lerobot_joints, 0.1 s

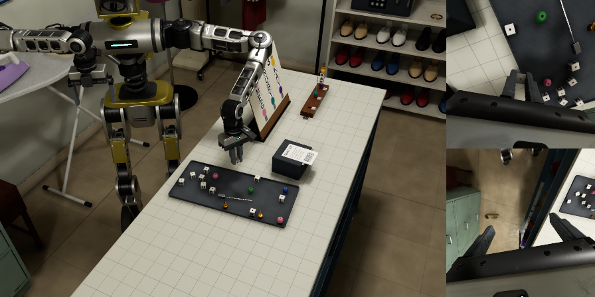R joints 118 29 -95 110 -64 90 -100, 357 -69 332, 0 0 -100, 0 100 0, 110. L joints 82 75 -106 104 -104 65 63, 402 391 68, 10 5 -99, 49 -87 0, 17. Torso joints 472. Base. Camera 1580 311 1113, -77 2 -64, 6 100 -4
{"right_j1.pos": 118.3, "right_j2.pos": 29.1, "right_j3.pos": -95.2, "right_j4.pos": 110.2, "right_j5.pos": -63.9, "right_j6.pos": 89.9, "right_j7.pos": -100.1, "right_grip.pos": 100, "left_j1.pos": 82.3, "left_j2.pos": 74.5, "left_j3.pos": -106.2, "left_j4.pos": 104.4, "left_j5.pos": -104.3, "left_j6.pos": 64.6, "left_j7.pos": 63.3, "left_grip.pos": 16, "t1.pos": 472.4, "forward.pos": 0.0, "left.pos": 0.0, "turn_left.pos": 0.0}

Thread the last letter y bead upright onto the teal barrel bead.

{"right_j1.pos": 118.3, "right_j2.pos": 29.1, "right_j3.pos": -95.2, "right_j4.pos": 110.2, "right_j5.pos": -63.9, "right_j6.pos": 89.9, "right_j7.pos": -100.1, "right_grip.pos": 100, "left_j1.pos": 81.5, "left_j2.pos": 79.8, "left_j3.pos": -105.6, "left_j4.pos": 103.0, "left_j5.pos": -100.8, "left_j6.pos": 65.4, "left_j7.pos": 64.9, "left_grip.pos": 10, "t1.pos": 472.4, "forward.pos": 0.0, "left.pos": 0.0, "turn_left.pos": 0.0}
